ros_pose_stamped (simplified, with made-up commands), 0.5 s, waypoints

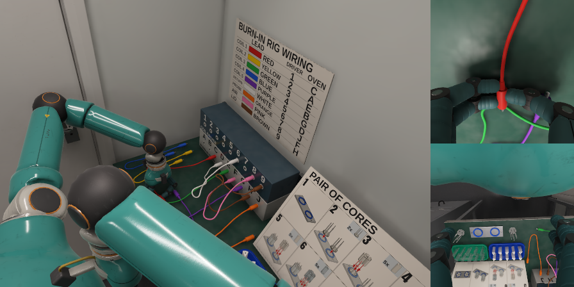R 197 -64 326, 1 0 -100, 0 100 0, 126, tips 0 -75 146, 12 74 147, -12 74 147. L 416 342 -2, -1 -12 -99, 99 13 -3, 5, tips 0 12 127, 12 -10 128, -12 -11 130. Base. Camera 169 -317 840, 43 63 -64, 85 -52 6
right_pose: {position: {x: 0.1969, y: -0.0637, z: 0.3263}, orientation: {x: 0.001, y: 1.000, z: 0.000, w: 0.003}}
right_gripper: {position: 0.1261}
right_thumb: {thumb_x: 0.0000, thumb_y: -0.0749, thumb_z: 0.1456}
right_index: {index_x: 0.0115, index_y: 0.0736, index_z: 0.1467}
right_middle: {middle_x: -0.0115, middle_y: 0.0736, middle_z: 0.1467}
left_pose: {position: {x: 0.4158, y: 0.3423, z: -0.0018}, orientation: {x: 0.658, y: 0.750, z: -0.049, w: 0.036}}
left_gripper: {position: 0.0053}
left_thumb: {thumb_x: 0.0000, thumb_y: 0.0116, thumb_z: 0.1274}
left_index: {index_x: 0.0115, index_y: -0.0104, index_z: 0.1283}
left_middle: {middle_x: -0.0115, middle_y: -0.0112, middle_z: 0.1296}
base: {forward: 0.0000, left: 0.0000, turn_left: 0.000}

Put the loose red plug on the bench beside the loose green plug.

right_pose: {position: {x: 0.1973, y: -0.0634, z: 0.3263}, orientation: {x: 0.001, y: 1.000, z: 0.000, w: 0.003}}
left_pose: {position: {x: 0.3911, y: 0.2917, z: 0.0162}, orientation: {x: 0.724, y: 0.687, z: -0.053, w: 0.034}}
left_gripper: {position: 0.0000}
left_thumb: {thumb_x: 0.0000, thumb_y: 0.0037, thumb_z: 0.1236}
left_index: {index_x: 0.0115, index_y: -0.0030, index_z: 0.1260}
left_middle: {middle_x: -0.0115, middle_y: -0.0031, middle_z: 0.1257}
